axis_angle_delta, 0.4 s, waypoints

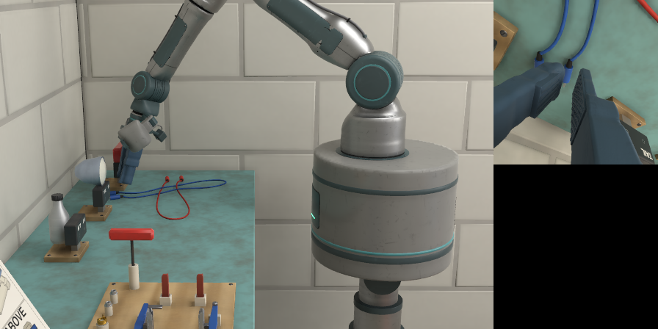R 660 -81 55, 27 14 -95, -47 88 0, 13. Base. Camera 199 1620 552, 8 -96 -26, -100 -8 0

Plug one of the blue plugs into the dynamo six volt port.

position: 0.7 -0.4 -3.3; rotation: -0.04 -0.15 -0.99 0.5; gripper: 1.3
base: 0.0 0.0 0.0
